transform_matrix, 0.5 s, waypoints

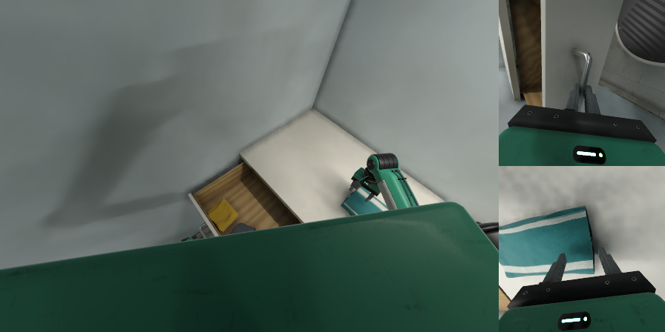R 373 -539 854, -13 -6 -99, 85 50 -15, 64. L 299 158 716, 36 -65 -67, -34 57 -75, 12. Base. Camera 121 -11 1609, 52 -8 -85, -14 -99 0
right matrix: -0.503 0.854 -0.132 0.373 0.864 0.499 -0.064 -0.539 0.011 -0.146 -0.989 0.854; gripper: 0.064
left matrix: -0.869 -0.336 0.362 0.299 -0.494 0.574 -0.653 0.158 0.012 -0.746 -0.666 0.716; gripper: 0.012
base: 0.000 0.000 0.000

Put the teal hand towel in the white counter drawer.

right matrix: -0.502 0.855 -0.130 0.369 0.865 0.498 -0.068 -0.531 0.006 -0.147 -0.989 0.821
left matrix: -0.869 -0.336 0.363 0.299 -0.495 0.572 -0.654 0.158 0.012 -0.748 -0.663 0.717; gripper: 0.006
